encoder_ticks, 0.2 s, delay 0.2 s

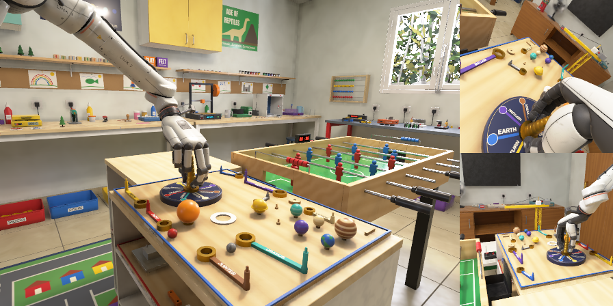R joints -18 36 90 -62 79 95, 662 56 843, -1 1 -100, 18 -98 -1, 33, tips 21 40 176, 34 94 178, 9 94 178, -14 56 92, -30 55 84. Torso joints 452. Base. Camera 292 -677 1101, 56 80 -21, 82 -57 2
1840,2453,3071,1338,2950,3132,33,21,40,176,34,94,178,9,94,178,-14,56,92,-30,55,84,452,0,0,2048

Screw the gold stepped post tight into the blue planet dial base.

1886,2310,3301,1303,2508,3000,33,21,40,176,34,94,178,9,94,178,-14,57,94,-30,55,85,452,0,0,2048
